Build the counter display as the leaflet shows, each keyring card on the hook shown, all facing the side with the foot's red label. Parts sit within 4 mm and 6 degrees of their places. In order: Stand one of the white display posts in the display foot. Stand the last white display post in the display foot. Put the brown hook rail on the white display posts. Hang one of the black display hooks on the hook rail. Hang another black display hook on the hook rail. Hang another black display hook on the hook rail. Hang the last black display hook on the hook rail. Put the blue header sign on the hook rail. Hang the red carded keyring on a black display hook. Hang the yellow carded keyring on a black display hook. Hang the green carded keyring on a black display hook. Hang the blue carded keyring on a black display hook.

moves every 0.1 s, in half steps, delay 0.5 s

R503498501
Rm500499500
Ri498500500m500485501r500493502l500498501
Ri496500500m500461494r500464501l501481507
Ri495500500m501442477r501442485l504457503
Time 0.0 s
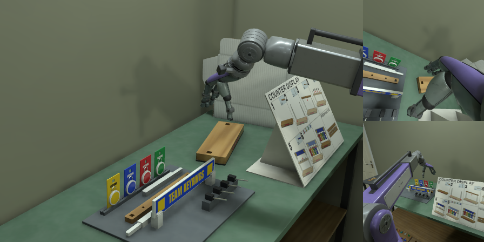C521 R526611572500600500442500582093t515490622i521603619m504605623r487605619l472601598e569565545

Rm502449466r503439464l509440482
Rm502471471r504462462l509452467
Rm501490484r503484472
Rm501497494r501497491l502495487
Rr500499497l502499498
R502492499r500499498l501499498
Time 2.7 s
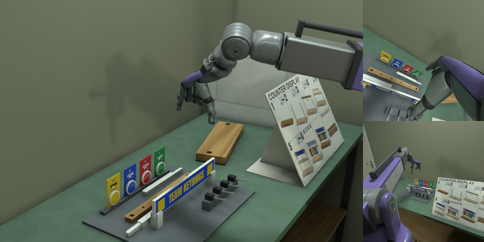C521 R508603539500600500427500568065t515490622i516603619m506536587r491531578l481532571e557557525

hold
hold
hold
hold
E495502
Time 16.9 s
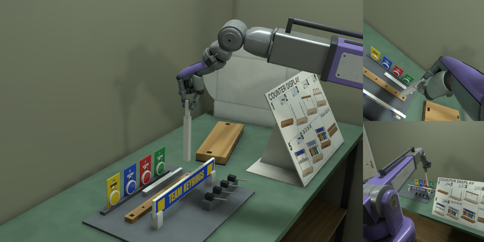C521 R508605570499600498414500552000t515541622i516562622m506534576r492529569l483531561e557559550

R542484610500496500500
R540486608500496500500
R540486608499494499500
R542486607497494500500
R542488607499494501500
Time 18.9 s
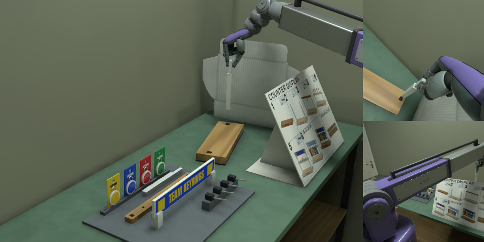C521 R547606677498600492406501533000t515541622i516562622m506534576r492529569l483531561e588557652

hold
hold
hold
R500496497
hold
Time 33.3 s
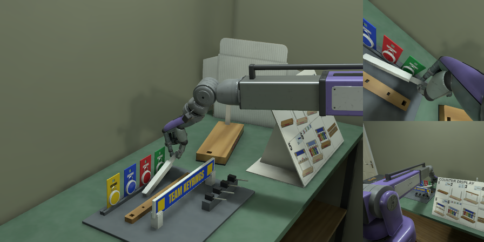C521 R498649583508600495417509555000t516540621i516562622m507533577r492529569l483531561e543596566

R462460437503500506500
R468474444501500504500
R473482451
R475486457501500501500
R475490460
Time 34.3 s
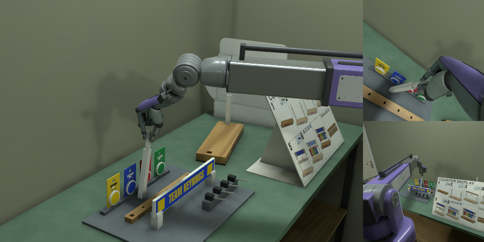C521 R479626556501600500417500556000t516540621i516562622m507533577r492529569l483531561e530576540

R495480489
R501478499
Rt500505498i500498500m500500499r500500497
hold
R501496501t500505498i500497499
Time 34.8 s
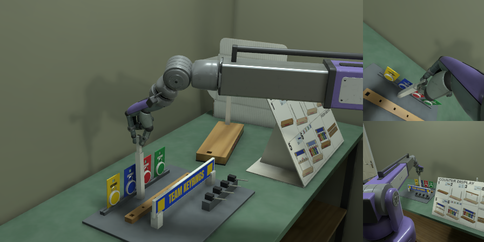C521 R474625547501600500417500556000t516540621i516561622m507533577r492529569l483531561e524575533

Ri500495499
R503494500
R504478501
R506456503t500506498
R514428514499498501500
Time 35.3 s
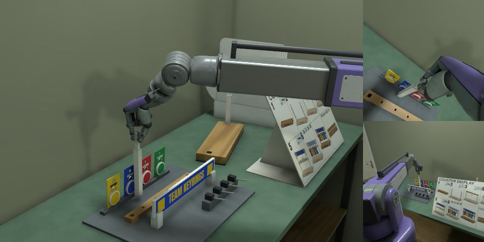C521 R473622546500600500417500556000t516541621i516562622m507533576r492529569l483531561e523572531

R524408527500496500500
R539406549500494500500
R551418565500494500500
R562436579500492500500
R569452586500492500500
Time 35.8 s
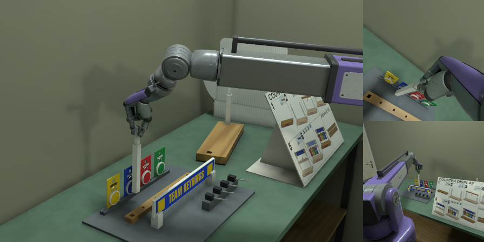C521 R473616547500600500417500556000t515540621i516561622m507533576r492529569l483531561e523569532

R572468592500490500500
R573478593500490500500
R573484593500490500500
R575490595500492500500
R576498596500492500500
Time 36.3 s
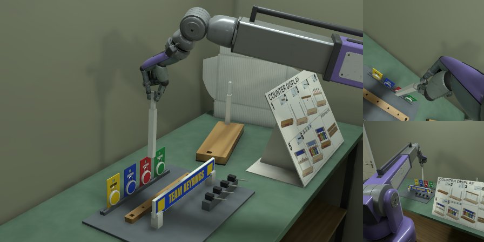C521 R485597562500600500414500551000t515540621i516561622m507533576r492529569l483531561e533552544

R575504595500490500500
R575510595500490500500
R573516593500492500500
R570532590501492499500
R564550580501492499500
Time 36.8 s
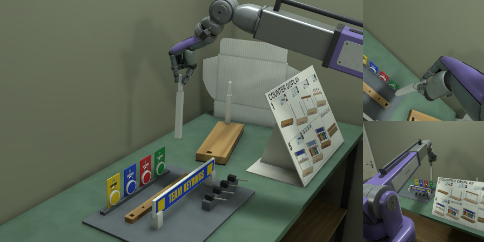C521 R503593585500600500410500543000t515540621i516561622m507533576r492529569l483531561e551548565

R547570557
R528584532500498500500
R511576512
R504552501
R501526499
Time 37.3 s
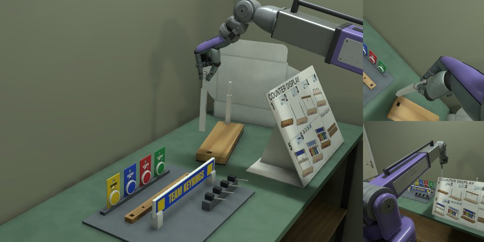C521 R521598609500600500407500536000t515540621i516561622m507533576r492529569l483531561e568552586

hold
hold
hold
R503498500
R503500500
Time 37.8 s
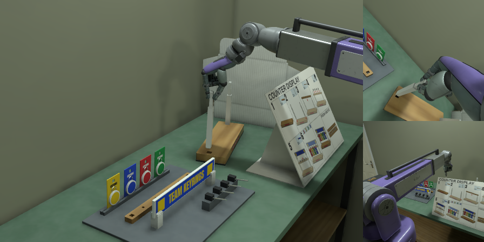C521 R526616615500600500406500534000t515540621i516561622m507533576r492529569l483531561e573567593

R503502503
R504504504
R506504506
R506504506
R506504506
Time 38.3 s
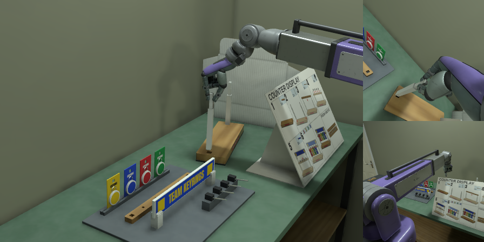C521 R526616615500600500406500534000t515540621i516561622m507533576r492529569l483531561e573568593

R504506504
R504506504
R504506501
R503506500
R503506500
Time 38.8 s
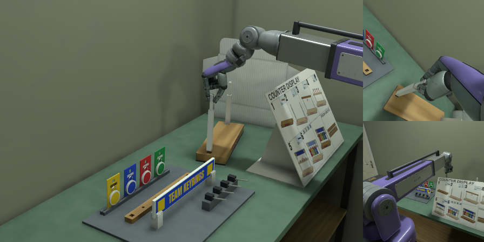C521 R526618616500600500406500534000t515540621i516561622m507533576r492529569l483531561e574569594

R503506500
R503504500
hold
hold
hold
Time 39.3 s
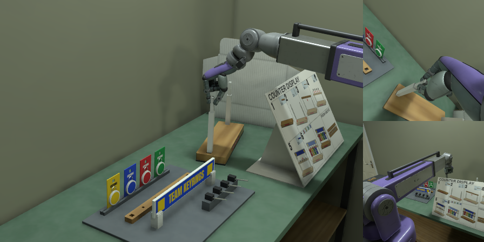C521 R527620616500600500406500534000t515540621i516561622m507533576r492529569l483531561e574571595

R500504494
R497510489
R497516489
R499518490
R500518494
R503514497
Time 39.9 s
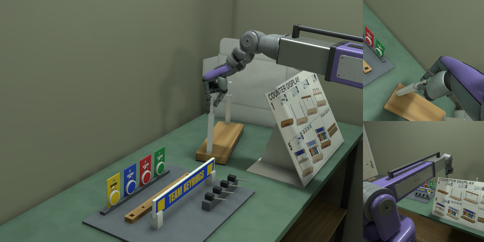C521 R527621616500600500406500534000t515540621i516561622m507533576r492529569l483531561e574572595

R503506500
hold
hold
Rt501504499i500498500r500500499
Rt500499500i500501500r500500499l500500499
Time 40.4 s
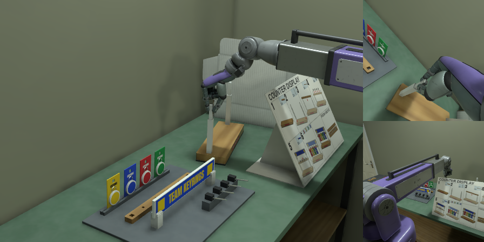C521 R526626614500600500406500534000t515540621i516561622m507533576r492529569l483531561e574575593

Rr499500500l500500499
Rt500499500r499500500l500500501
Rt500499500i500501500r501500500l500500501
Rt500499500r501500500
Rt500495500i499505501m500500501
Rt500491500i499506500m500501505r499500503l500500502
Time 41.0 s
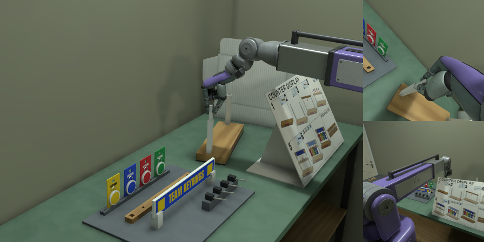C521 R526626614500600500406500534000t515539622i516563622m507533576r492529569l483531560e574576593

Rt500491500i499504500m500502508r499501506l499501504
Ri500501500m500502507r499502506l500501507
Ri500499500r499502505l500501507
Rm499501503r500501503l500501505
Rr500500502l500501503
hold
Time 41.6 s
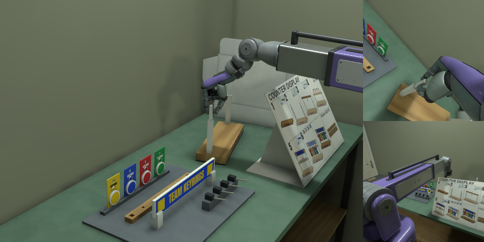C521 R526626614500600500406500534001t515534622i515567623m507534578r492529570l483531561e574576593

hold
R503482500l500500501
R503464500m500500501
R501458499l500500501
R501464499
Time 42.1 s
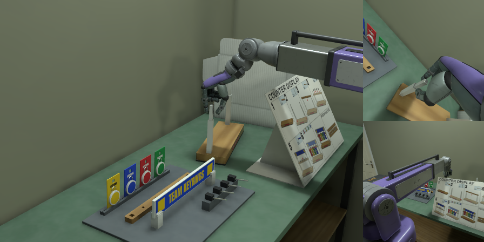C521 R526626614500600500406500534008t515529622i515567623m506536586r491531578l482532569e574576593

R500476500
R501490501
hold
hold
hold
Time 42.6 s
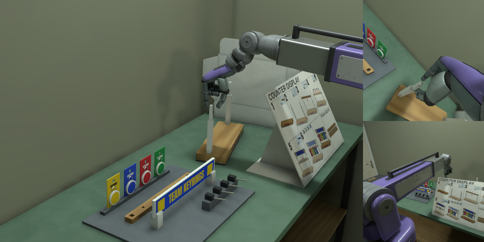C521 R526620614500600500406500534008t515529622i515567623m506536587r491531578l482532570e574572593

hold
R501500499
hold
hold
R503498500
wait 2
Rt500498501i500502500m500501501
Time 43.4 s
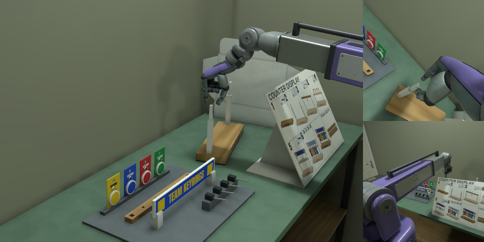C521 R526618614500600500406500534008t515529622i515567623m506536587r491531578l482532570e573570593

Rt500491502i500511500m500506511
Rt500478503i504523500m499521527
Rt501472501i506525499m499551534
Rt501474499i506525496m501559524
Rt500481497i506516496m502541510
Rm501524500
Ri502503499
hold
Rt500504500i500497501m500497499
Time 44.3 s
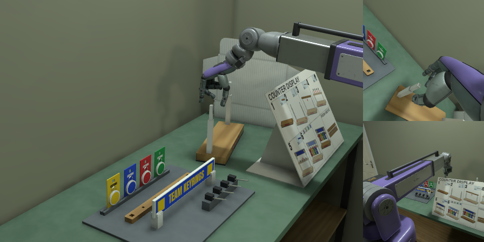C521 R526618614500600500406500534049t515509625i518588623m505558614r491531578l482532570e573570593

Rt500508500i500493502m500492499
Rt500510500i500491503m500490500
Rt500511500i500491502m500489500
Rt500511500i500492502m500489500
Rt500511500i500492501m500489500
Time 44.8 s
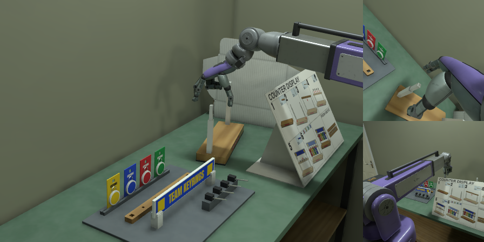C521 R526618614500600500406500534093t515490622i524604619m506605623r491531578l482532570e573570593

Rt500510500i500491501m500489500
Rt500507500i500489500m500489500
Rt500505500i500489500m500489500
Rt500505500i500490500m500495500
Rt500505500i500496500m500497500
